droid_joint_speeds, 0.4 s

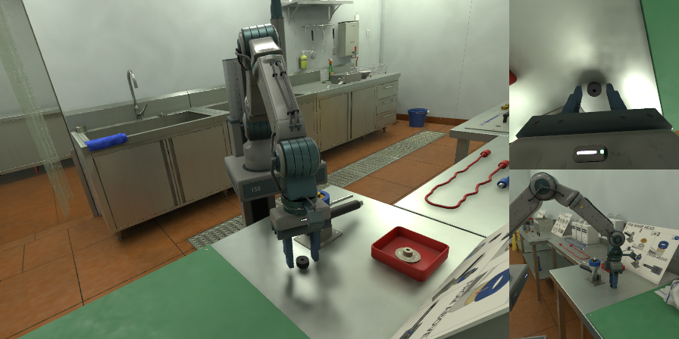R joints 11 42 4 89 -4 49 -5, 626 -84 802, 0 -1 -100, 0 -100 1, 45. Torso joints 418. Base. Camera 1093 -266 1205, -91 20 -36, 26 96 -11

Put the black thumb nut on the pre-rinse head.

[0.00, 0.02, 0.00, -0.01, 0.00, -0.01, 0.00, 0.59, 0.000, 0.000, 0.000, 0.000]
